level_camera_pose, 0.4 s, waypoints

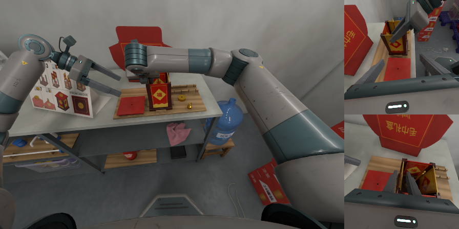R -129 335 539, -9 72 69, 99 0 13, 32. L -257 313 468, 70 68 21, 30 -2 -95, 128. Base. Camera 1350, 0 74 67, 100 0 0
R468584385491572569599500513032 L436578367570568521530498405128 B500500500

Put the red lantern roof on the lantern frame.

R468577381492574567599500512032 L432581370553585498516488402128
